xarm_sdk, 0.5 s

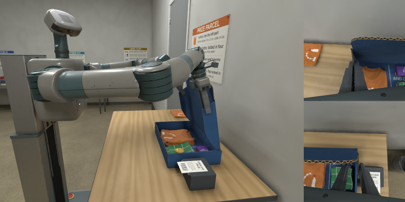R 746 -186 1059, 31 -1 -95, -11 -99 -3, 28. L 745 193 1059, 55 7 -83, 20 -98 5, 3. Base. Camera 386 -908 1302, 13 96 -26, 99 -13 1
right.set_servo_cartesian([746.4, -185.9, 1058.7, -178.1, -18.0, -7.0])
right.set_gripper_position(183)
left.set_servo_cartesian([745.2, 192.8, 1058.8, 176.7, -33.8, 13.5])
left.set_gripper_position(18)
base.move(0.0, 0.0, 0.0)

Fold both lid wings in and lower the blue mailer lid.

right.set_servo_cartesian([746.6, -186.2, 1058.5, -178.4, -17.2, -5.9])
right.set_gripper_position(127)
left.set_servo_cartesian([745.0, 195.0, 1057.7, 177.3, -33.9, 10.8])
left.set_gripper_position(32)
